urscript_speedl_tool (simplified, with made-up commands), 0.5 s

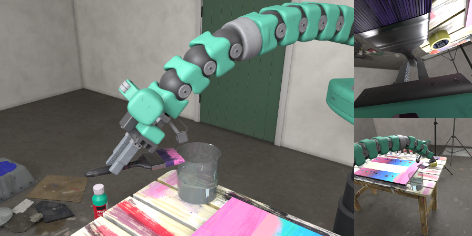R -135 349 600, -62 74 -28, 41 0 -91, 20. Camera 1249, 0 37 93, 100 0 0

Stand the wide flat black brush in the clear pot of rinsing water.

speedl(in_tool([0.100, -0.027, -0.119, 0.00, 0.00, 0.00]), a=5)
rq_move(255)
